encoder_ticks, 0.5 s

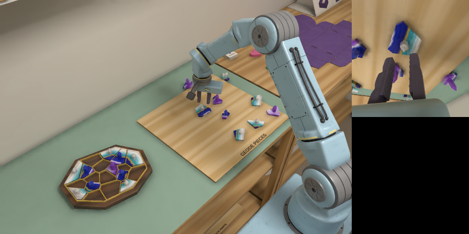R joints 17 43 8 93 -23 52 41, 608 -110 68, 1 -1 -100, 86 51 0, 24. Torso joints 496. Base. Camera -28 636 884, 53 -51 -68, -70 -72 0
2238,2532,2144,3104,1791,2643,2516,24,496,0,0,2048

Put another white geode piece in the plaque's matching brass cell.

2242,2555,2146,3110,1802,2620,2518,24,496,0,0,2048
